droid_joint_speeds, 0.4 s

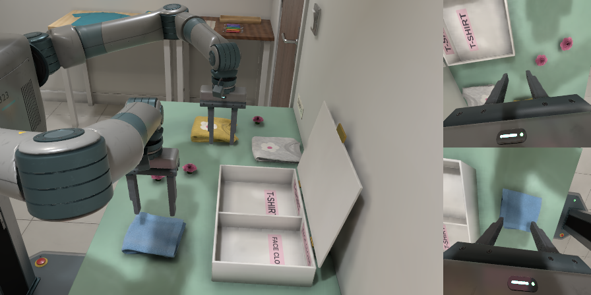R joints 107 32 -108 128 -86 74 5, 469 -114 88, 3 0 -100, -100 3 -3, 76. L joints 99 35 -96 99 97 -88 -26, 618 173 122, 0 0 -100, -100 0 0, 50. Torso joints 600. Base. Camera 639 -818 723, -2 84 -54, 100 4 4

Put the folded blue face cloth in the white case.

[-0.11, 0.04, -0.07, 0.03, -0.16, -0.04, 0.02, 0.41, 0.00, 0.00, 0.00, 0.00, 0.00, 0.00, 0.00, 0.61, 0.000, 0.000, 0.000, 0.000]
